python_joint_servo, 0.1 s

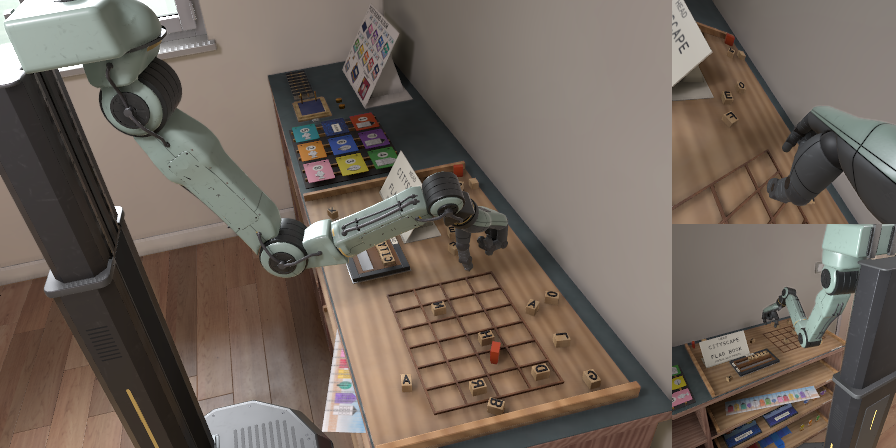R joints 15 24 92 22 -85 -40, 690 -69 943, 2 -5 -100, 88 48 0, 32, tips 19 21 148, 19 91 150, 8 53 90, -13 48 79. Torso joints 704. Base. Camera 280 -1024 1802, 9 81 -58, 98 -19 -12
arm.servo_j([0.259, 0.415, 1.599, 0.392, -1.492, -0.702])
arm.gripper.move(0.032)
arm.move_thumb(0.019, 0.021, 0.148)
arm.move_index(0.019, 0.091, 0.150)
arm.move_middle(0.008, 0.053, 0.090)
arm.move_ring(-0.013, 0.048, 0.079)
torso.move(0.704)
base.move(0.000, 0.000, 0.000)

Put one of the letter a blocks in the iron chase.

arm.servo_j([0.322, 0.522, 1.405, 0.461, -1.461, -0.872])
arm.move_middle(0.008, 0.052, 0.090)
